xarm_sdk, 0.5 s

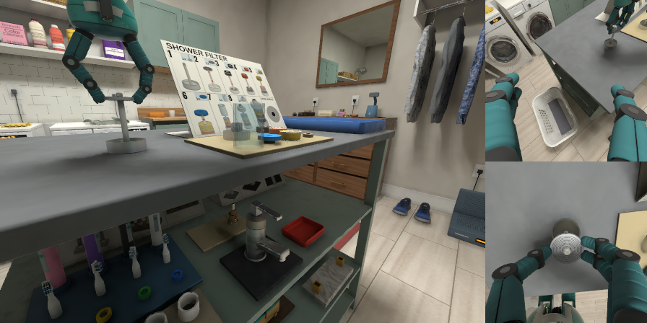R 586 -62 981, 2 -2 -100, 6 -100 2, 40, tips 0 -29 145, 12 28 146, -12 28 146. L 399 287 1136, 72 -33 -61, -55 -81 -21, 126, tips 0 75 145, 12 -74 147, -12 -74 147. Base. Head -33 15. Camera 173 -51 954, 81 -53 -26, -55 -84 0
right.set_servo_cartesian([585.5, -61.5, 981.3, 178.9, -1.0, 3.4])
right.set_gripper_position(269)
right.move_thumb(0.0, -28.9, 144.9)
right.move_index(11.5, 28.2, 146.2)
right.move_middle(-11.5, 28.2, 146.1)
left.set_servo_cartesian([399.0, 286.9, 1135.8, -160.6, -50.0, -49.2])
left.set_gripper_position(850)
left.move_thumb(0.0, 75.2, 145.4)
left.move_index(11.5, -74.1, 146.5)
left.move_middle(-11.5, -74.1, 146.5)
base.move(0.0, 0.0, 0.0)
head.move(-33.1, 15.0)

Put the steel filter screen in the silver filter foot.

right.set_servo_cartesian([586.1, -62.1, 920.9, 178.9, -1.0, 3.4])
right.set_gripper_position(169)
right.move_thumb(0.0, -16.5, 141.8)
right.move_index(11.5, 18.5, 144.1)
right.move_middle(-11.5, 18.4, 144.0)
left.set_servo_cartesian([399.1, 286.8, 1135.8, -160.6, -50.0, -49.2])
head.move(-33.0, 15.0)
